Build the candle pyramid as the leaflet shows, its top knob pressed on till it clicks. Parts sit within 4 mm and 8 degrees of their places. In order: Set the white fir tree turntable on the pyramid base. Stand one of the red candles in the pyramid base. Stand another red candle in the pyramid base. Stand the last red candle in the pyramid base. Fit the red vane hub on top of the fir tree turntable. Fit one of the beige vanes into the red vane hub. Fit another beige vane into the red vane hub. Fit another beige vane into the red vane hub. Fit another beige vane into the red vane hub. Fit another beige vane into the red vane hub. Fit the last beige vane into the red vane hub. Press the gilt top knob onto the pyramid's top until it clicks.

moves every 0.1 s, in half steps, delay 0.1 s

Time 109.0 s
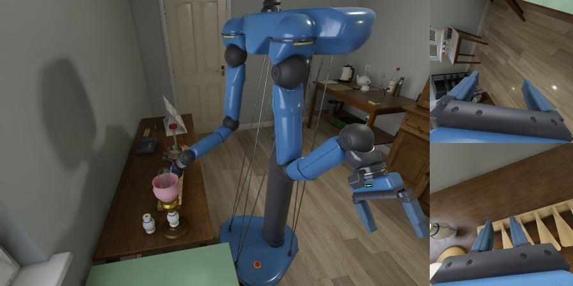C530 R417703477432573502502499600036e514637526 L599618329524573437459567562094e566636415

R501524449498488500500
R499516471
R501506490500496500500
R500500498
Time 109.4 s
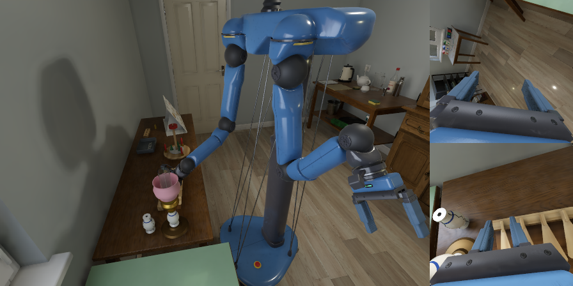C530 R417708464432573495492500600036e509635520 L599618329524573437459567562094e566636415

hold
hold
hold
R494518500500502500485
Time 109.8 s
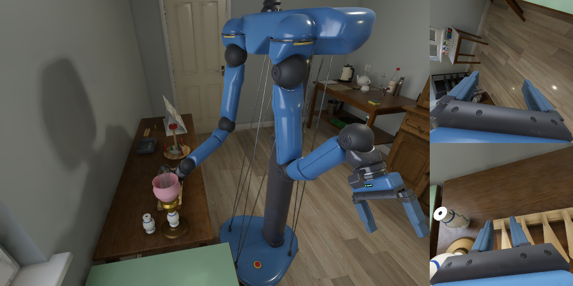C530 R417708464432573494491500600036e509635520 L599618330524573437459567562094e566636415

R488536499
R484546498
R484548498
R488540499
